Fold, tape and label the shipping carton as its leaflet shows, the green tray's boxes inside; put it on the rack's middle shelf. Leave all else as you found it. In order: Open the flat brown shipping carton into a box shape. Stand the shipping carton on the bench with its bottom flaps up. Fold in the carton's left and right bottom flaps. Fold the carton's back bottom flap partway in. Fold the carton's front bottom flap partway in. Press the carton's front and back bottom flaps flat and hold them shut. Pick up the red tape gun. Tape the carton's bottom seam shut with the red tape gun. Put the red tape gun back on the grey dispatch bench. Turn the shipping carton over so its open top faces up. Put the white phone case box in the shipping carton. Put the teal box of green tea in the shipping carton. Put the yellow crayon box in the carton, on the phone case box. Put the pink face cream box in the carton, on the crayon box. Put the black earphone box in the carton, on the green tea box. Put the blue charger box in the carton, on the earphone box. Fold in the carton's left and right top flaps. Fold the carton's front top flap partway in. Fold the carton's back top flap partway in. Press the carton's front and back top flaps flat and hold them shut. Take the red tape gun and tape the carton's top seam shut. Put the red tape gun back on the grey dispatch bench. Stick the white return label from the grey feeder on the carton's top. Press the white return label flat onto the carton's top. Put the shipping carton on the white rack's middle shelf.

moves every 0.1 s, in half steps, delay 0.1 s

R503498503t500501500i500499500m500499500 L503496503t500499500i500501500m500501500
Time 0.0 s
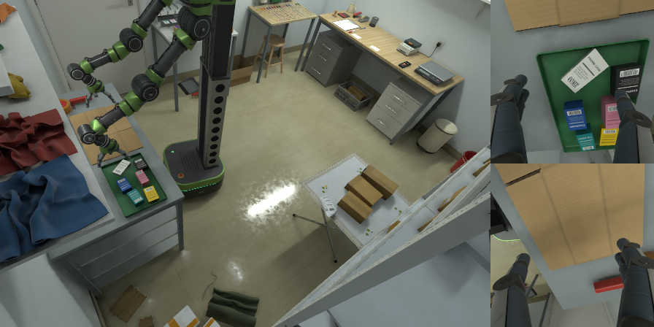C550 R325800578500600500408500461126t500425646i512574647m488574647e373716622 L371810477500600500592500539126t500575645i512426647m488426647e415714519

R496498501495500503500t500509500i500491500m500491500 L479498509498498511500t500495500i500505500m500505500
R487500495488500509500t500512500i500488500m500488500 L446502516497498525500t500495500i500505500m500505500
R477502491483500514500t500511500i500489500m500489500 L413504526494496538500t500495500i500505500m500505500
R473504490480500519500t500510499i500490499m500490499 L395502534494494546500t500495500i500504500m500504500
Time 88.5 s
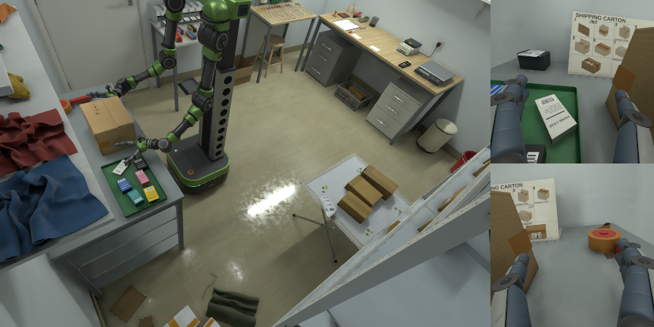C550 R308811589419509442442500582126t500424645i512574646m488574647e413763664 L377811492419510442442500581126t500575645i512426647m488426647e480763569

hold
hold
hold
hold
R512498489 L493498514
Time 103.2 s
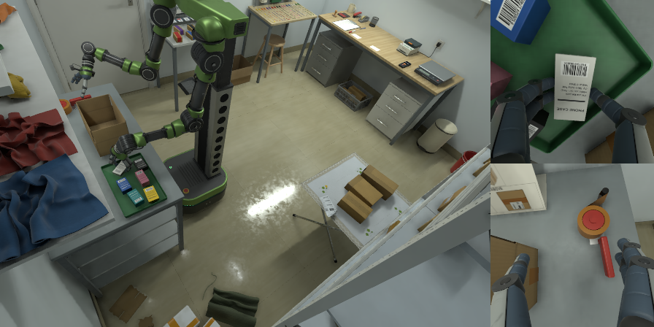C550 R293787589453582466442500581126t500425645i512574646m488574647e394760622 L377829482497600493405500531047t500532645i512468646m488468646e469762523

hold
Lt500483496i500515497m500515497
Lt500484496
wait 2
L502460500
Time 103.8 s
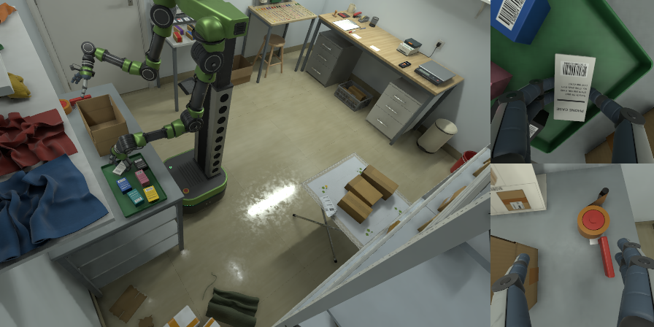C550 R293787589453582466442500581126t500425645i512574646m488574647e394760622 L377829482497600493405500531044t500530645i512469646m488469646e469762523

L502420502
L496382511494504510500
L493366524490508519500
L489358533485510526500
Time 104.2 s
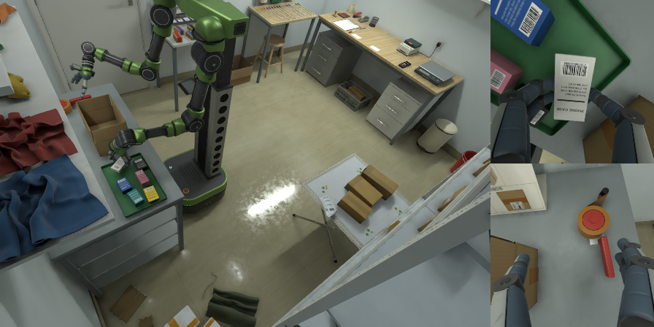C550 R293787589453582467442500581126t500425645i512574646m488574647e394760622 L376817483495600492405498532044t500530645i512469646m488469646e470763524

L486356540484512528500
L484354540484512530500
L484356540486512530500
L480360548488514527500
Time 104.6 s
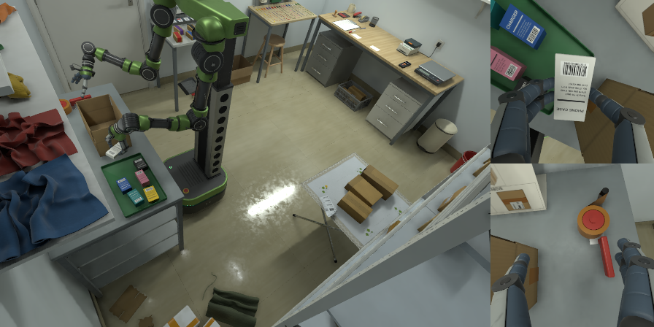C550 R294787589453582466442500581126t500425645i512574646m488574647e394760622 L373795488479597484409487539044t500530645i512469646m488469646e476764527

L474368557489518525500
L461382574490522521500
L450402589493526516500
L438428606496530511500
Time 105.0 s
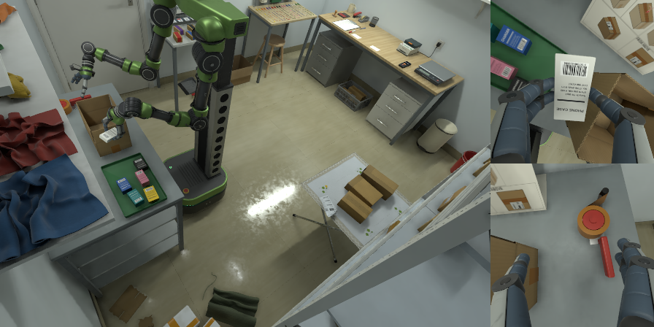C550 R293787589453582467442500581126t500425645i512574646m488574647e394760622 L368775498465592481415478548044t500530645i512469646m488469646e476764528

L430452616499532504500
L425472621502534498500
L423484624501534494500
L424492626502532491500
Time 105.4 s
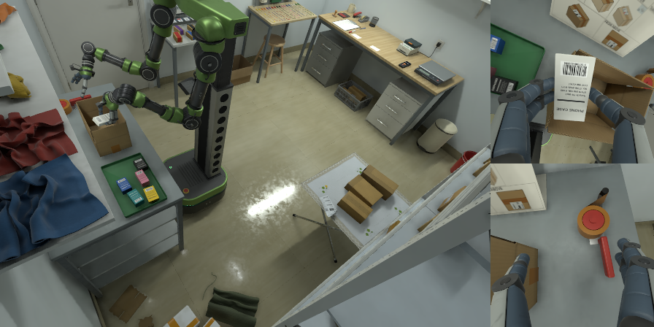C550 R293787589453582467442500581126t500425645i512574646m488574647e394760622 L357767515461591487425477562044t500530645i512469646m488469646e468763528

L422494628502532489500
L422494628501530487500
L423498624502528483500
L432522609503524475500
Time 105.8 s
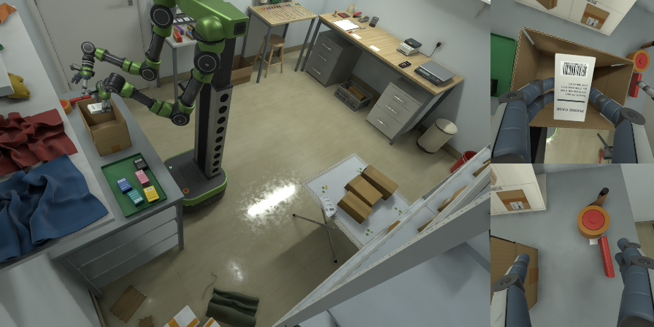C550 R293787589453582467442500581126t500425645i512574646m488574647e394760622 L344767535465593493435481574044t500530645i512469646m488469646e454759530

L444554588501520467500
L464584557501514459500
L480604531500508455500
L492616512500504465500
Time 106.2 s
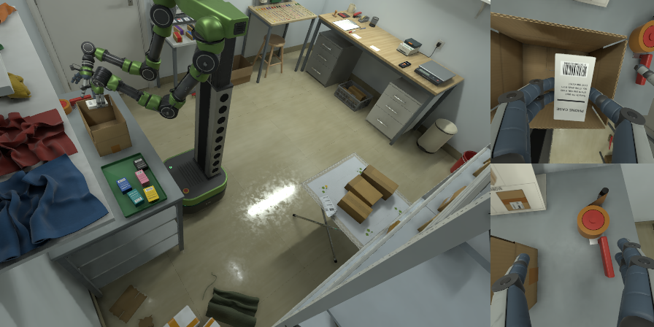C550 R293787589453582467442500581126t500425645i512574646m488574647e394760622 L336775549482598496441493580044t500530645i512469646m488469646e439752534

L500622502
L502626500
L506628499
L504628499
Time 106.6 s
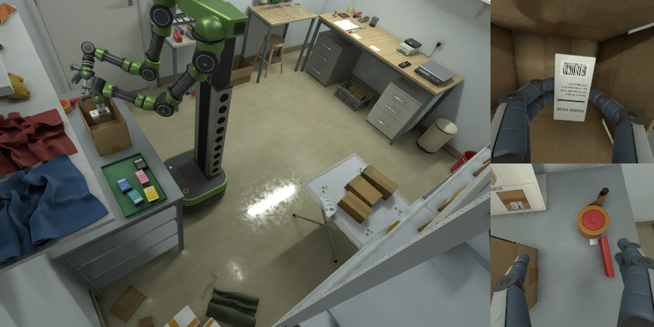C550 R293787589453582467442500581126t500425645i512574646m488574647e394760622 L335795550495600496441500581044t500530645i512469646m488469646e434749534

L504628499
L502628500
L502624500
L504600499
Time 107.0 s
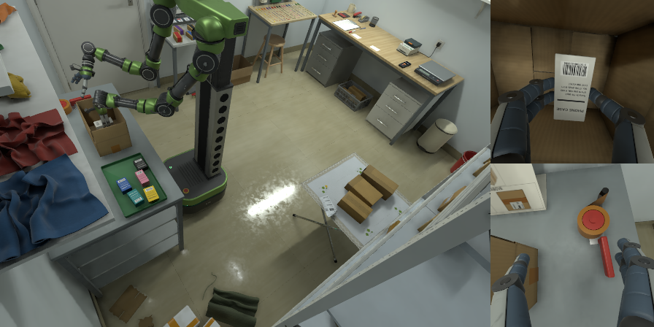C550 R293787589453582466442500581126t500425645i512574646m488574647e394760622 L335815550495600496441500581044t500530645i512469646m488469646e435750534

L504574499
L504542499
hold
hold
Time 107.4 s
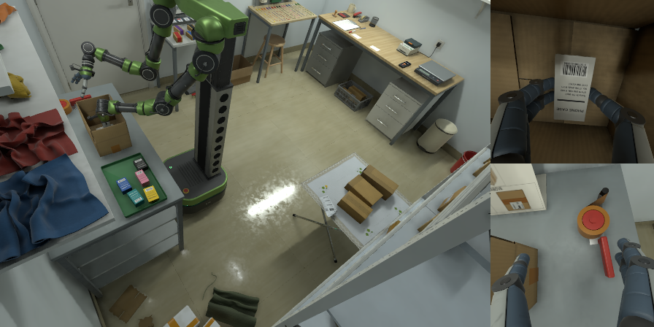C550 R293787589453582466442500581126t500425645i512574646m488574647e394760622 L335827550495600496441500581044t500530645i512469646m488469646e432748534

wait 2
Lt500488498i500511498m500511498
Lt500496499i500504499m500504499
Lt500501500i500499500m500499500
Lt500502500i500498500m500498500
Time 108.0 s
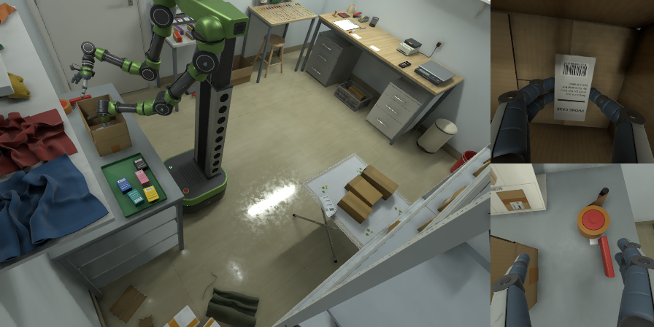C550 R293787589453582466442500581126t500425645i512574646m488574647e394760622 L335828550494600496441500581046t500531645i512469646m488469646e432748534

Lt500502500i500497500m500497500
Lt500503500i500496500m500496500
Lt500508500i500494500m500493500
Lt500507500m500495500
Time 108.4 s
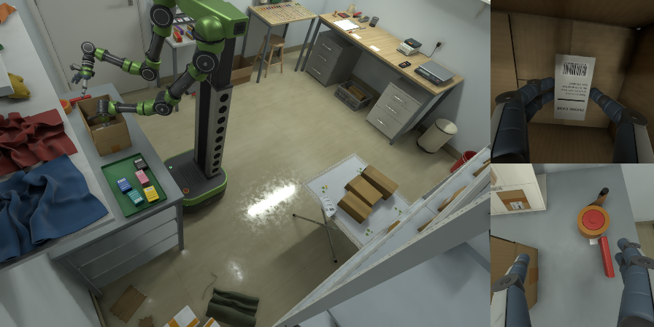C550 R293787589453582466442500581126t500425645i512574646m488574647e394760622 L335828550494600496441500581052t500534645i512465646m488465646e432748534

hold
hold
L504492499
L504458499
L504416499
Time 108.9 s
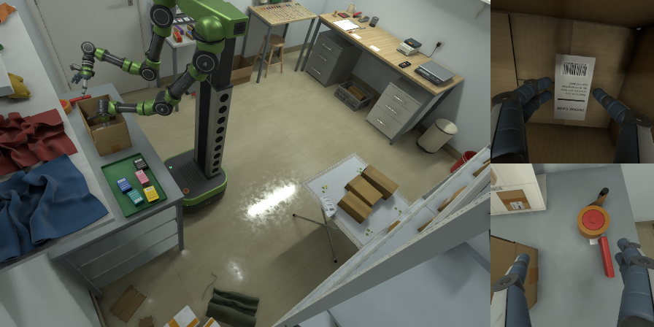C550 R293787589453582466442500581126t500425645i512574646m488574647e394760622 L335827550494600496441500581062t500540645i512461646m488461646e432748534

L502382500
L504368499
L504364499
L504364499
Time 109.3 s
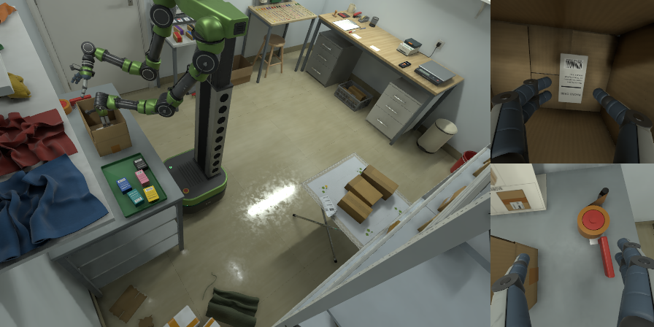C550 R293787589453582466442500581126t500425645i512574646m488574647e394760622 L335813550494600496441499581062t500541645i512461646m488461646e436750534

L504364499
L504362499500500502500t500504500i500496500m500496500
L504360499499496513500i500495500m500495500
L509360494500490527500
